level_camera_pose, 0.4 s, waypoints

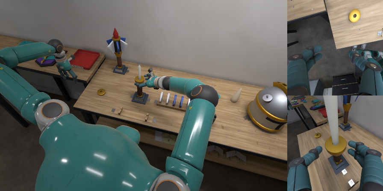R -12 755 751, -61 52 60, 72 3 69, 66, tips 0 -42 146, 12 41 147, -12 41 147. L -451 751 765, 0 100 1, 85 0 -53, 68, tips 0 43 146, 12 -42 147, -12 -42 147. Base. Camera 948, 0 77 64, 100 0 0
R497689438439552560572503569066t500500500i500500500m500500500 L387688441500600501585500447068t500500500i500500500m500500500 B500500500

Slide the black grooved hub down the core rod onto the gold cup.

R516680424459562567586503550068t500499500i500501500m500501500
